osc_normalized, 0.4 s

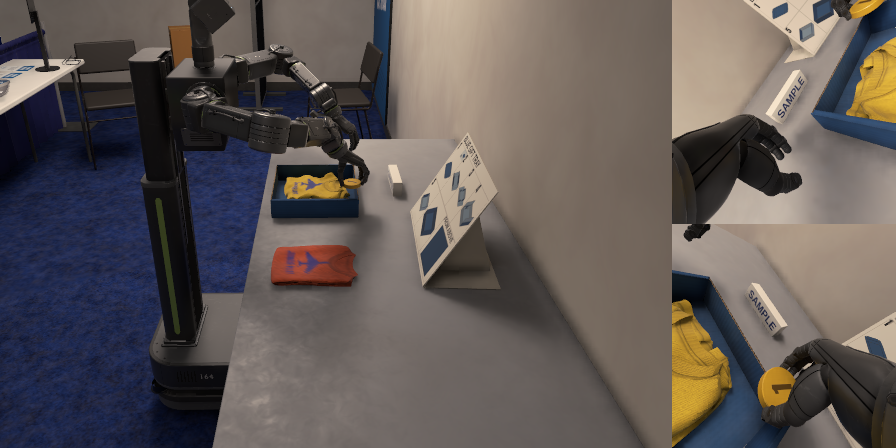R 495 -142 97, 1 0 -100, 93 38 1, 48, tips 12 9 105, 17 69 105, 3 70 105, -11 64 102, -23 66 91. L 488 175 88, 1 0 -100, -89 45 -1, 26, tips 12 -20 105, 18 -59 105, 3 -58 105, -11 -59 102, -24 -60 92. Base. Camera 402 -1786 808, 2 89 -46, 100 -3 1

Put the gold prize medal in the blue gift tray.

[-0.207, -0.036, -0.070, 0.000, 0.000, 0.000, 0.18, 0.000, 0.000, 0.000, 0.000, 0.000, 0.000, 0.000, 0.000, 0.000, 0.000, 0.000, 0.000, 0.000, 0.000, 0.000, 0.000, 0.000, 0.000, 0.000, 0.000, 0.000, 0.35, 0.000, 0.000, 0.000, 0.000, 0.000, 0.000, 0.000, 0.000, 0.000, 0.000, 0.000, 0.000, 0.000, 0.000, 0.000, 0.000, 0.000, 0.000]
